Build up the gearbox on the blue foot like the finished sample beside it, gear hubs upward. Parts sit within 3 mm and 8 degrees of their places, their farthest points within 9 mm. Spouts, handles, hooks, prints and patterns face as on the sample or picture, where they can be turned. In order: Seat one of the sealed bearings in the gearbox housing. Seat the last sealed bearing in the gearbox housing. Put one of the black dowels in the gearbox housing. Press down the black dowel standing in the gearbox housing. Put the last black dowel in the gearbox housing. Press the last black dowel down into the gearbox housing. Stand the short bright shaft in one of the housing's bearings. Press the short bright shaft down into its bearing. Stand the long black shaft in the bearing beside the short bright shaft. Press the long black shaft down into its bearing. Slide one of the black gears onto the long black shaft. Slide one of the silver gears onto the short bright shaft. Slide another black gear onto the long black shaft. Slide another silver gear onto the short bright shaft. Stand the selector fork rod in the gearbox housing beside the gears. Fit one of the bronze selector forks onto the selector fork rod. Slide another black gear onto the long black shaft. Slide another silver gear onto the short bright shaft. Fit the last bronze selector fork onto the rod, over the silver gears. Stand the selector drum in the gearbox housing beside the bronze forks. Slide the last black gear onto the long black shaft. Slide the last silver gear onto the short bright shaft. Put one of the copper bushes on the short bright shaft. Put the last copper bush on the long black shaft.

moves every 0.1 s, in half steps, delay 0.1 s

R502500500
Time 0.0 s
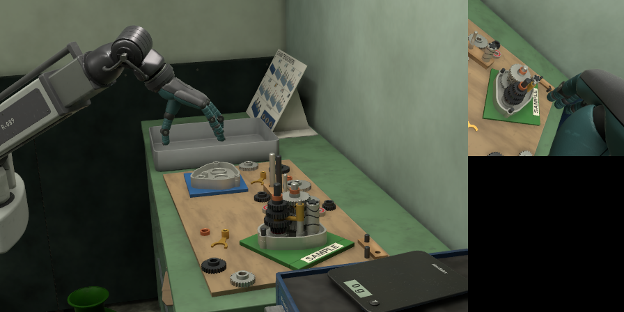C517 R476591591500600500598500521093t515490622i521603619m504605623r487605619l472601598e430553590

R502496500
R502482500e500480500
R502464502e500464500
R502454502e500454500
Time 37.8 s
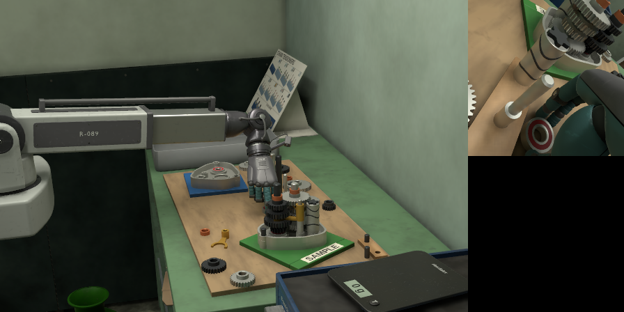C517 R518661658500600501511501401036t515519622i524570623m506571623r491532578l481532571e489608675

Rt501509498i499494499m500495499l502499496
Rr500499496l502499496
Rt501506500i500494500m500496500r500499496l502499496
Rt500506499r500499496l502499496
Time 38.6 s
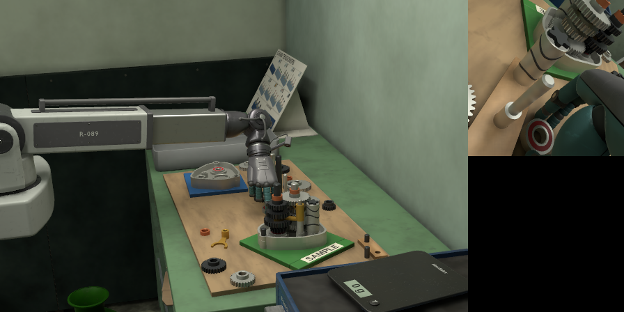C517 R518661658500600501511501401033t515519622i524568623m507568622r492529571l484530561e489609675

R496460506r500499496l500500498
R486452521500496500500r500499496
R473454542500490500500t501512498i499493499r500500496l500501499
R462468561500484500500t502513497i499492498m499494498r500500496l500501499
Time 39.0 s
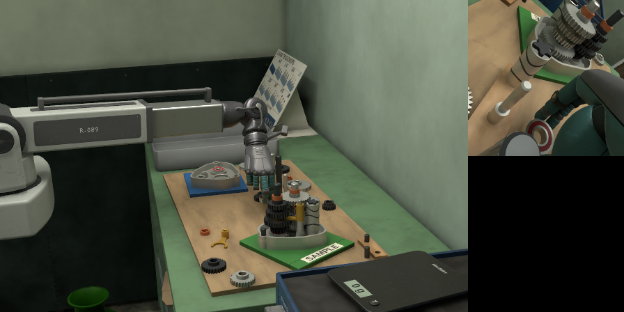C517 R515653662500600501513501401032t515520622i524567623m507567623r492528567l483530559e487603677

R455482572500482500500t502514497
R450486578500482500500r500500497l500501499
R448486582502480500500
R448486582502480502500t501513497
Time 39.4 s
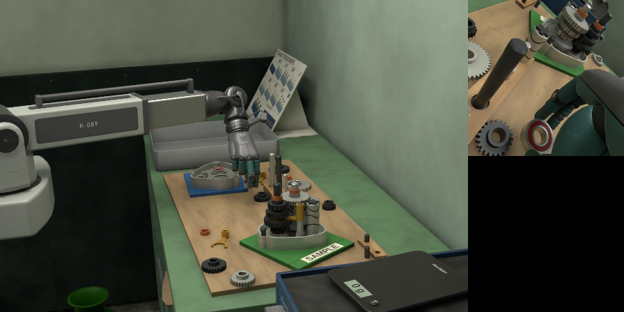C517 R505649678500600500526500404032t515520622i524567623m506567623r492528565l483531557e475598689

R448486582500480502500
R448486580500480500500
R450486580502480500500
R455496572502482502500
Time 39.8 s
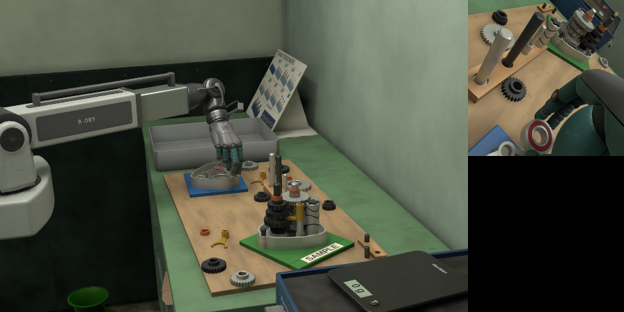C517 R493646697501600500541500409032t515520622i524567623m506567623r492528564l483531556e461596703

R460508561502486502500
R475524540502490502500
R489534519
R498526504500498500500
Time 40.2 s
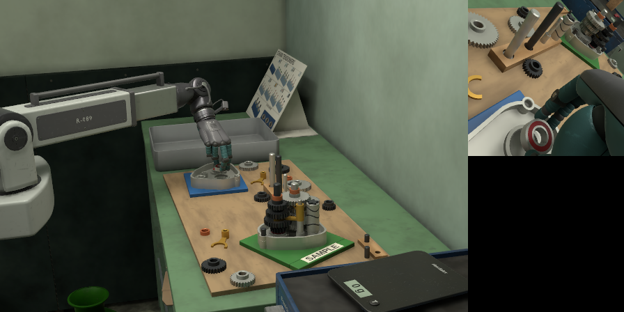C517 R485649708500600501550501413032t515520622i524567623m506567623r492528564l483531556e452597712

hold
hold
hold
R504506498500500504500
R504512498498500506500
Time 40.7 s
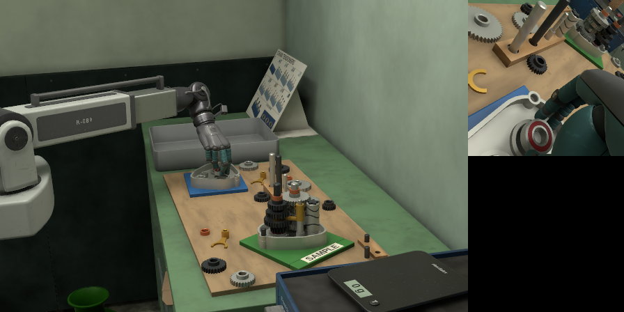C517 R485651708500600500550500413032t515520622i524567623m506567623r492528564l483531556e451600713

R504512498
R502510498500500502500
hold
hold
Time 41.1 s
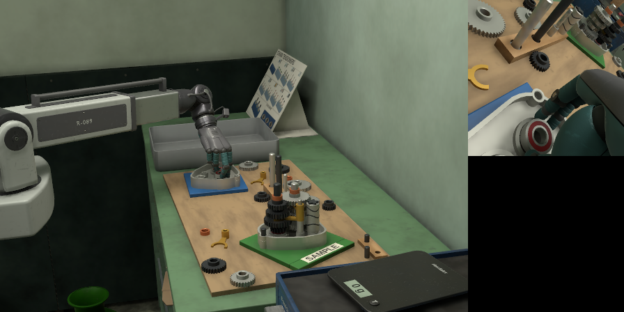C517 R485653708497600500550501413032t515520622i524567623m506567623r492528564l483531556e453601713

hold
Rt500506499i499496499m500497499
Rt500501500i500501500m500501500r500500499
Rt500499500r500500499
Ri500501500r499500500
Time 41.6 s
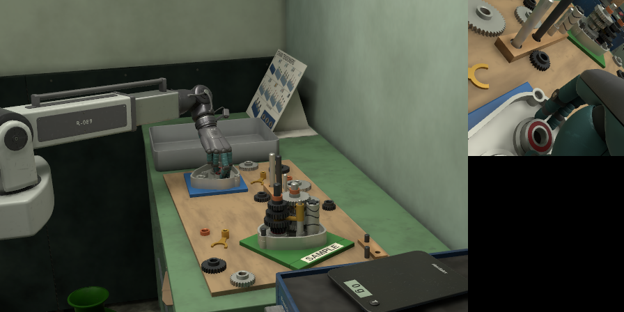C517 R485653708497600500550501413033t515519622i524567623m506567622r492528564l483531556e453601713

R502502500t500499500i500501500m500501500r499500500
Ri500501500m500502500r500500501
Rt501498500i500502500m500504500r501500500
Ri500502500
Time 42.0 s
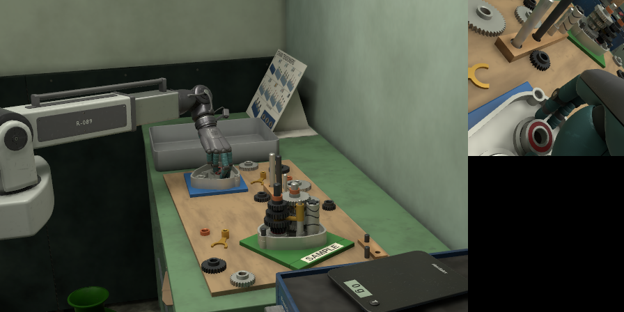C517 R485654708497600500550501413036t515517622i524569623m506568622r492528565l483531556e453602713

R502500498t500499500r500500499
Rt500501500m500500501
R502494498t500502500i500501500m500499500
R502486498t500503500
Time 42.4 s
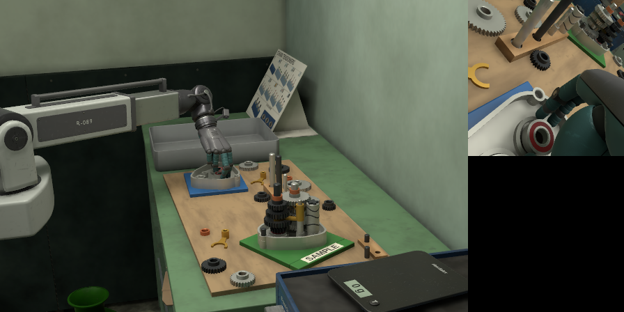C517 R485654708497600500550501413040t515516622i524570623m506571623r492528565l483531556e453602713

R502482498t500503500i500503500m500503500r500500503l500499504
R502480498i500503500r500500504l500499505
R502484500i500503500r500499505l500499506
Rt500501500r499502507l500501508
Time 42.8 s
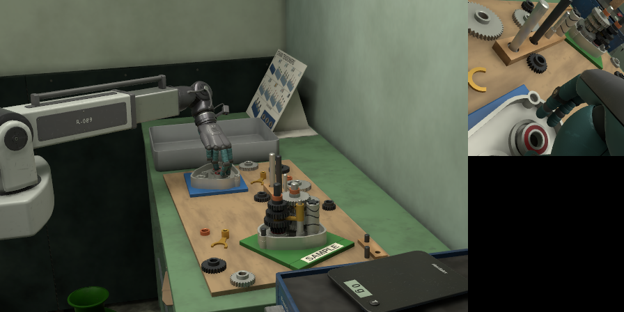C517 R485650708497600500550502413039t515519622i524573623m506573623r492528567l483530559e453599713

Rr499501505l500501506
R502500498r499501504
Rr500501503l500501502
R500500498t500498500i499503500m500503500l500501502
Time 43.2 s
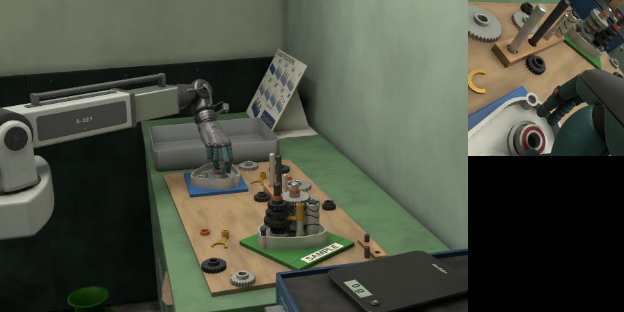C517 R485649708497600500550502413039t515520622i524574623m506574623r491529574l482531566e453598713

R498502496502500496500r500501502l500501502
R498506496r500501502l500501504
R500512496l500501502
R500516498500500498500l500501502
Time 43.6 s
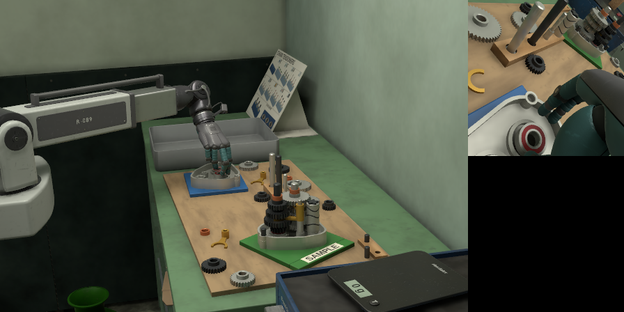C517 R485650708499600501550501413043t515518622i523577623m506577623r492531577l482532569e451599712

R502518498l500500501
R502514498
Rl500500501
hold
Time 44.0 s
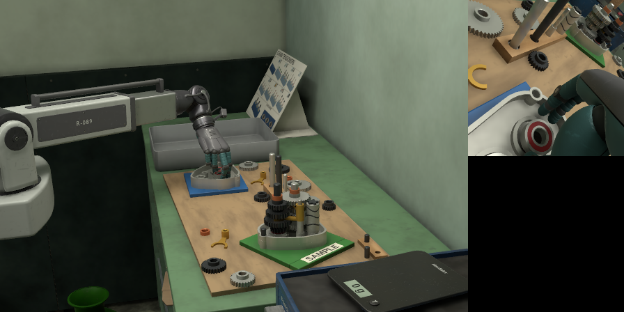C517 R485653708500600500550500413044t515518622i523577623m506577623r492531578l482532570e451602712

Rt500501500
hold
Rt500504500i500497500m500496500
Rt500501500i500495500m500495500
Rm500495500
Rt500499500i500495500m500495500
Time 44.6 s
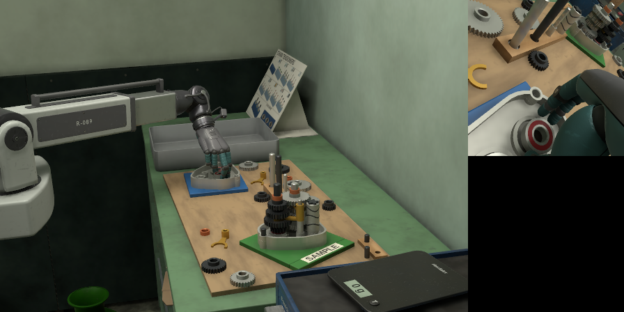C517 R485653708500600501550501413040t515519622i523575623m506574623r492531578l482532570e451602712

Rt500501500i500499500m500499500
Rt500507499i500498500m500498499r500500498l501500499
Rt501513497i500496499m500496498r500499496l501499496
Rt501514497i500494499m500494498l502499496
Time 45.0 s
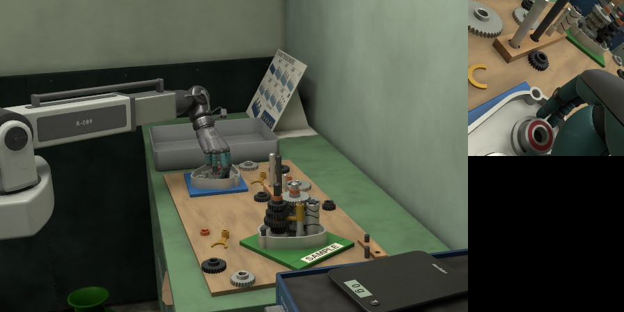C517 R485653708500600501550501413036t515519622i523571623m506570623r492531578l482532570e451602712

Ri500494499r500499496l502499496
Rr500499496l502500496
Rr500499496l501499496
Rr500499496l501499496
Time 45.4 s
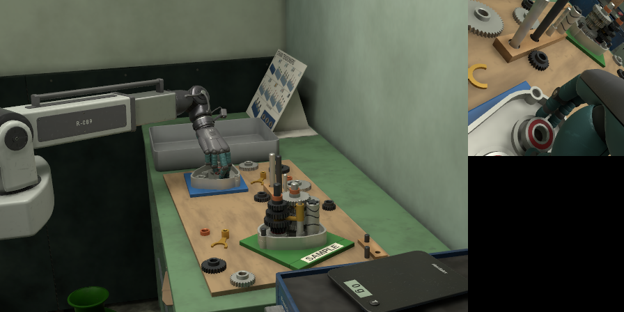C517 R485654708500600501550501413033t515522622i524570623m506569622r492530574l483531565e451602712

Rr500499496l500499496
hold
Rr500499496l500500498
R502494498r500499496l501501498
R502486498
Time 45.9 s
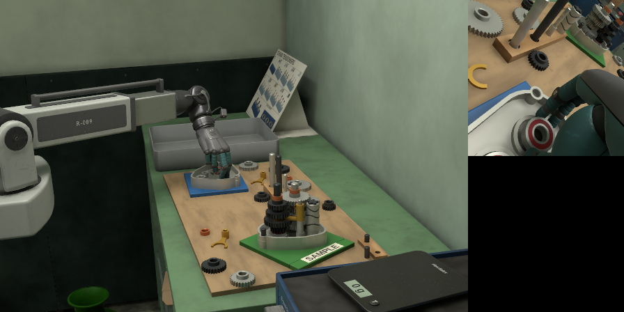C517 R485654708500600501550501413033t515522622i524570623m506569622r492529569l483530559e451602712

R502486498r500500496l500501499
R502492500
hold
hold
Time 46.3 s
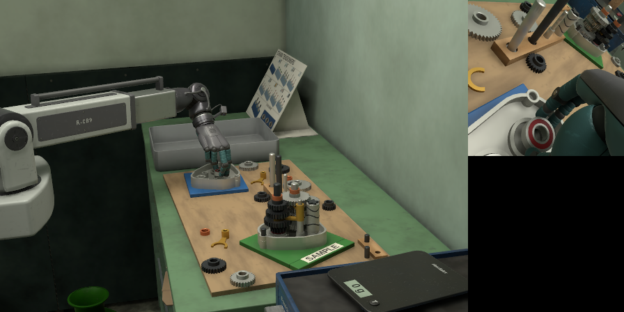C517 R485651708500600501550501413032t515522622i524570623m506569622r492528565l483531557e451600712

hold
R502504500504500498500
R502508500508500495500
R502510500508500497500
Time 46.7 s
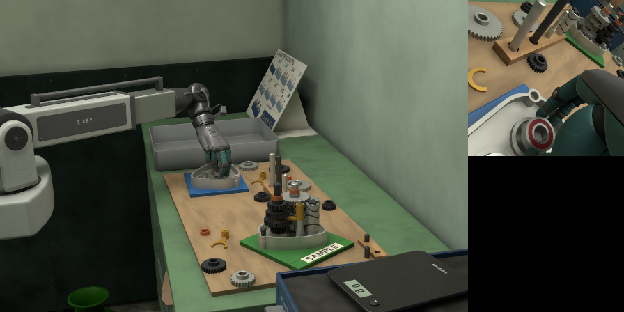C517 R485652708501600502550502413032t515522622i524570623m506569622r492528565l483531557e450600712

R502512500506500498500
hold
hold
R502504500
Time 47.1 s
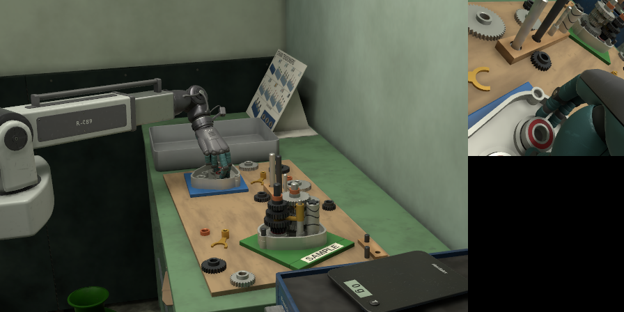C517 R485653709503600506550503413032t515522622i524570623m506569622r492528565l483531557e449601710

R502506500
R502506500
hold
R502506500
hold
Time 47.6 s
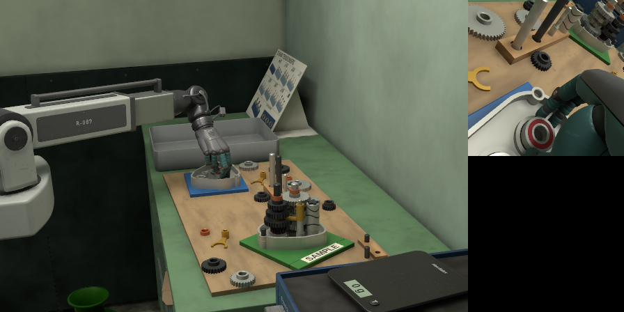C517 R485653709503600505550503413032t515522622i524570623m506569622r492528565l483531557e449601711

Rt501509498i499496499m500497500
R502504500t500503500i500499500m500499500r500500499
R502502500t500499500i500501500m500501500r500500501
Rr499500500
R502500498500500502500i500501500m500501500r500500499
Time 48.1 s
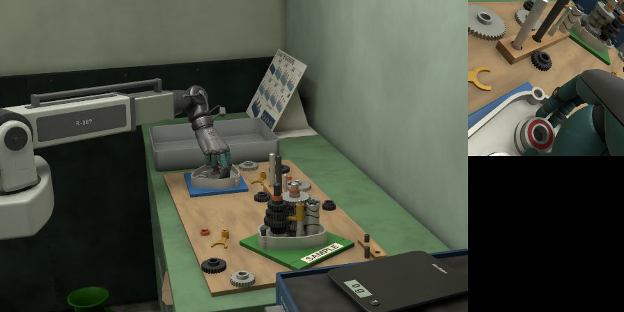C517 R485653709503600505550503413034t516521622i524571623m506569622r492528565l483531557e449601711

R502492498498500502500t500499500i500501500m500502500r500500499
R504484500496500504500t500497500i500503500m500504500
R504482500494500504500i500504500m500504500
R502482500494500502500t500498500i500504500m500504501r500500503l500500502
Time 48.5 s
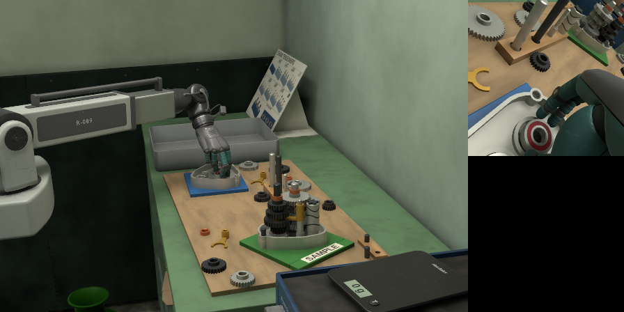C517 R485652709501600504550503413037t515519622i524572623m506571621r492528565l483531557e450600712

R502488500496500502500i500503500m500503501l500500508
Ri500502500m500503501r499502507l500500506
Ri500502500r499501506l500501509
Rr499501505l499501505
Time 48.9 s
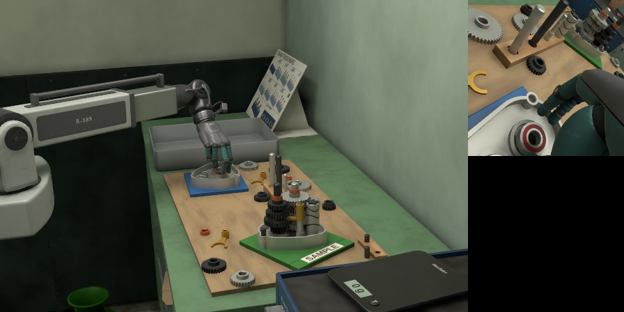C517 R485649709499600501550501413044t515517622i524576623m506576622r492528570l483531562e451598713

Rt500503500i500499500m500499500r500502506l500501507
Rt500506500i500495500m500495500r500502504l500501505
R502502498t500509500i500491500m500492500
R500502496502500500500t500511500i500489500m500489500
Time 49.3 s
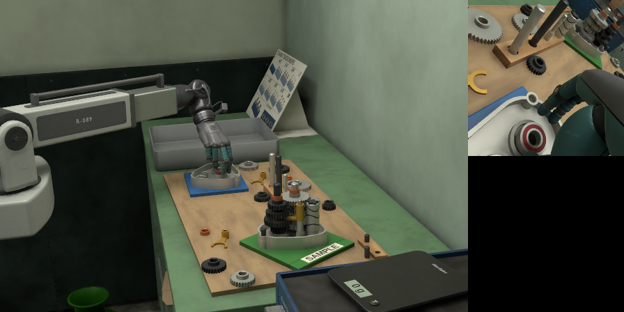C517 R485649709499600501550501413041t515519622i524576623m506575623r492531578l482532569e451598713

Rt500501500i500499500m501500500
R502502498502500502500t500506498i499498499m500498499r500499497l500500499
Rt499500500i500499500m500499500r500500499l500500501
R502502498502500502500t500503500i500497500m500496500
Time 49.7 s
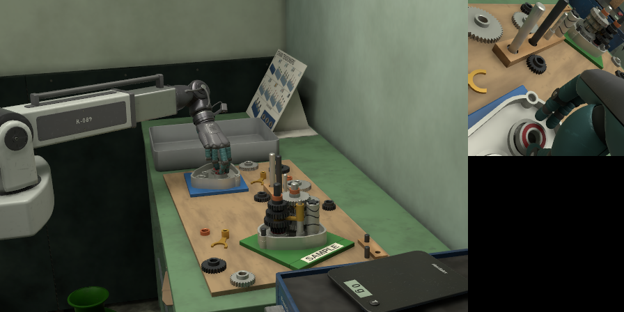C517 R485650709499600502550502413028t515526622i524569623m506570623r491531578l482532570e451598712

R500502498t500502501m500497501
R500504498t500503500i500497500m500497500
R502506500t500503499i500499500m500499500l501500500
R504506500t499500500i500501500m500499500l500501500
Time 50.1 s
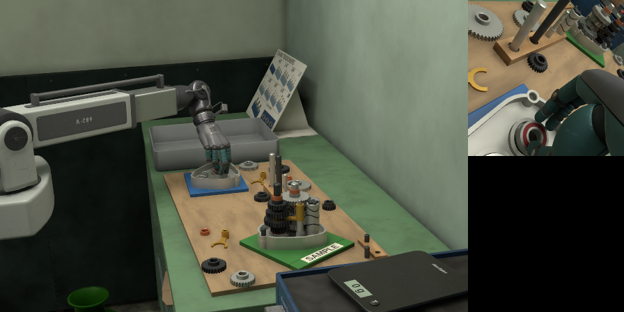C517 R485650709498600503550503413020t515530622i524566623m506565623r491532578l482532571e451599712

R506506502t500499500i500499500
Rt500503500m500498500
R504504500t501508498i499496499m500495498r500499496l501499497
Rt501511497i499495499m500494498l502499496
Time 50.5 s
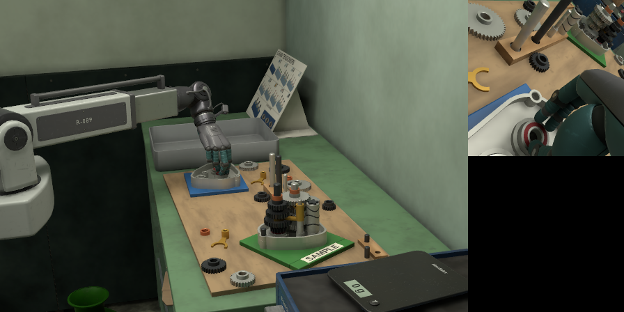C517 R485651709498600503550503413019t515531621i524565623m506565623r491532578l481533570e452599712

Rr500499496
Rr500499496l502500496
R500504500t500501499r500499496l502500496
R500508500t499491503i500500501m500500501r500501503l500500502
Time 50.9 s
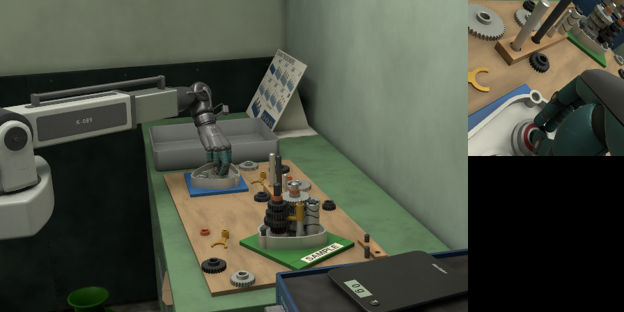C517 R485651709498600503550503413006t516541619i523561622m506563622r492531574l483531566e452599712

R500514502r500501503l499501504
R500520502i501502501m500501501
R500522502t500495502i501504501r499500502
R500526502t500494502l500501502
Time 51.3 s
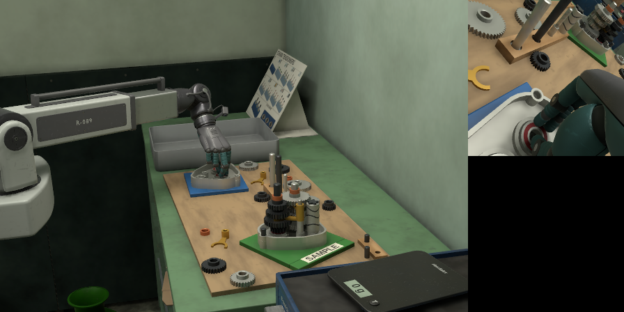C517 R485653709499600502550503413011t515536620i523561623m506564623r492531576l482532567e452601712

R504502500500500500500t499493503i501504501
Rt499492504i501504501
Rt499493502l500500501
Rt500494502i499499500m500499500
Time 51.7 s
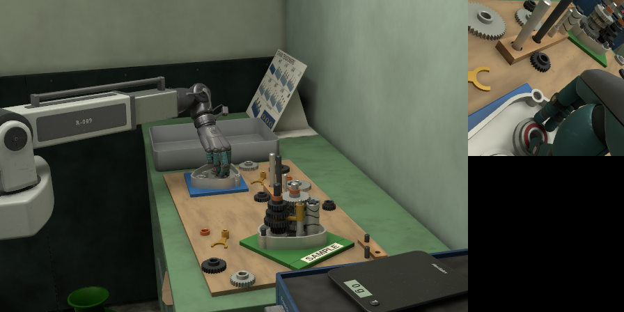C517 R486652709499600502550503413016t515533621i524565623m506564623r491531578l482533569e452600712

Rt500493502
Rl500500501
R500510500i500499500
R500516500t500493502
R500522502500500502500
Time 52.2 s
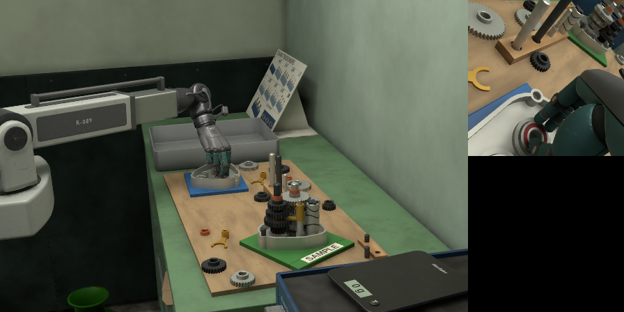C517 R485652709499600503550503413016t516533622i524564623m506564623r491531578l482532569e452600712

R502528502t499492502m500499499
R502530502
Rt499491503
R502530502
Rt498490504
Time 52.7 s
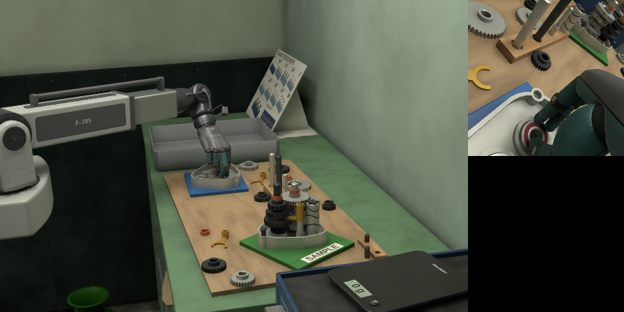C517 R485653709499600504550504413016t516533621i524564623m506564623r491531578l482532569e452601712

R504502500500500500500m500498500
hold
hold
hold
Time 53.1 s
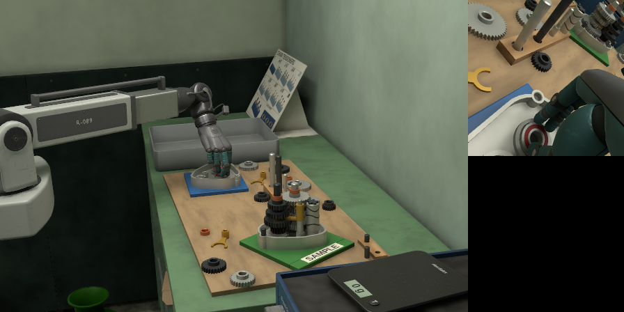C517 R486652709499600504550505413020t514529623i524564623m506564623r491531578l482532570e452600712

Rt500495501
R500504500t500495501
R500494500t500496501m500498500
R502482498t500501500
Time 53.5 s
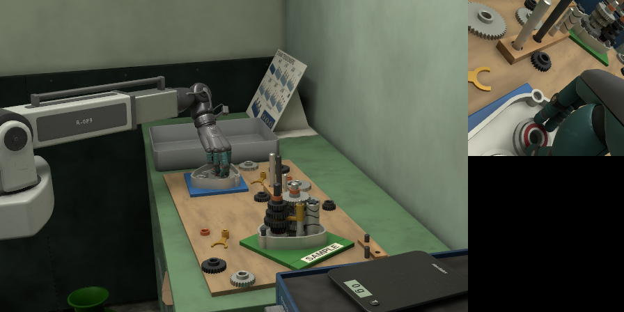C517 R485652709499600504550504413023t514526624i524564623m506564623r491531578l482532570e452600712

R504472498t501505498
R504472498t501506498m500500499
R502482498m500501500
hold
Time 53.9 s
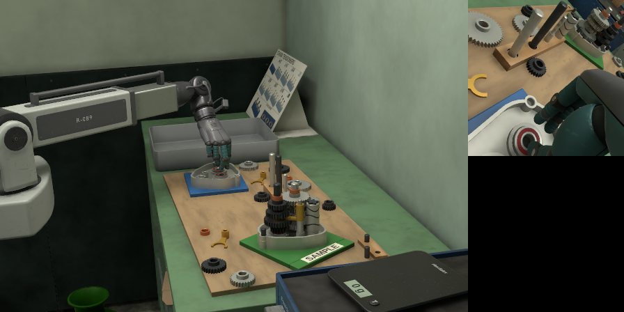C517 R486647709499600504550504413018t515530622i524564623m506562623r491531578l482532570e452596712

R502500498
hold
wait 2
R502508498
R500514498
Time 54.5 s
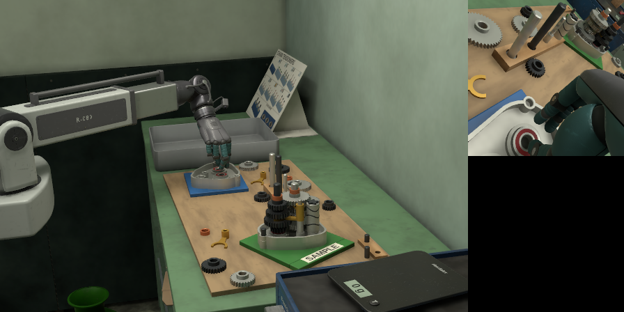C517 R486647709499600504550504413017t515531622i524564623m506563623r491531578l482532570e452595712

R500516500
R500516500
R500518498498500502500
R500518498
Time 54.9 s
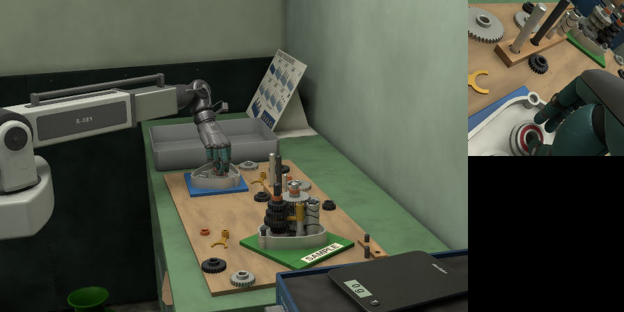C517 R485650709499600503550504413017t515531622i524564623m506563623r491531578l482532570e452598712

R502514500500500500500
R502512500
R500514500m500501500
R500520502
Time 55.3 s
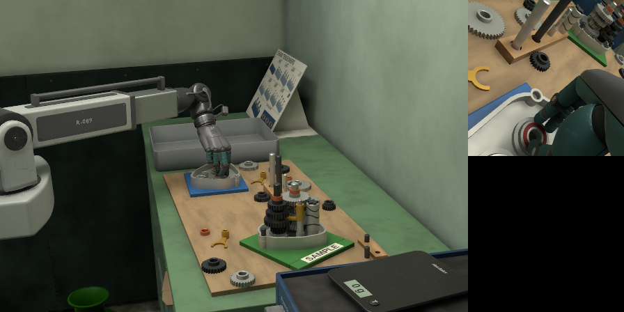C517 R485652709499600503550503413017t515531622i524564623m506563622r491531578l482532570e452600712

R502526502
R502532502m500501501
R502534502t499500501
R504502500500500500500m500501502
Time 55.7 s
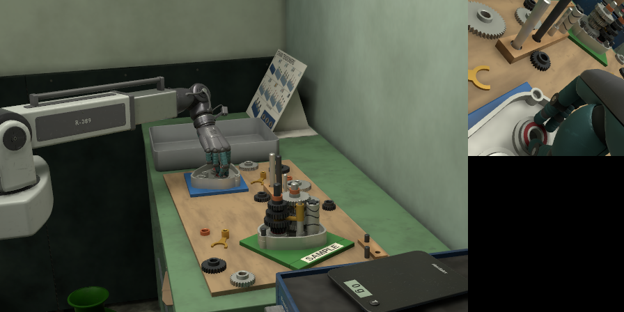C517 R485652709499600503550503413017t516531621i524564623m506563621r491531578l482532570e452601712

hold
hold
hold
Rm501501501
